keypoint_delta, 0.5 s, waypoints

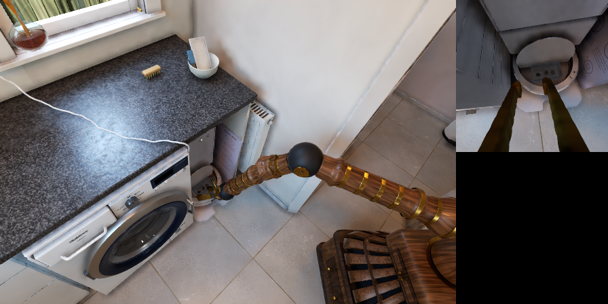R -19 1492 745, -36 85 38, 72 0 69, 64. Camera 1712, 7 81 59, 100 -9 0

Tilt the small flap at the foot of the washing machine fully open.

R478548319499498504499497504
